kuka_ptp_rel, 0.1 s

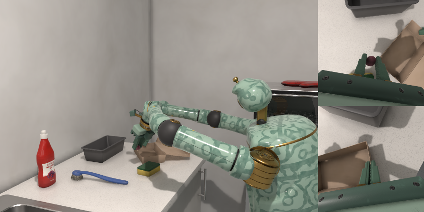R joints 108 32 -80 49 128 -88 6, 745 -245 38, 32 41 -85, 60 -78 -15, 2. L joints 125 9 -97 69 114 -83 64, 676 -15 100, 46 -19 -87, -38 -92 0, 23. Torso joints 188. Camera 34 1313 552, 37 -91 -18, -93 -37 -1

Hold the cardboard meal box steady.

R: GRIP(0.1)
L: PTP_REL {A1 -0.23, A2 -3.66, A3 0.26, A4 -2.81, A5 0.90, A6 -0.90, A7 0.75}
L: GRIP(0.0)
